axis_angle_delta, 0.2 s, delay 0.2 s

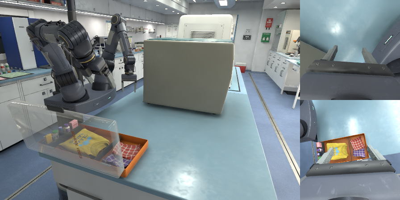R 470 -412 379, 3 55 -84, 99 -10 -3, 108. L 285 160 160, 1 -9 -100, -87 -49 4, 79. Base. Camera 932 -1031 579, -35 87 -34, 93 38 2

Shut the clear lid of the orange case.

right position: -0.2 -1.6 0.6; rotation: 0.46 -0.35 0.82 6.3
left position: 0.0 0.0 0.0
base: 0.0 0.0 0.0
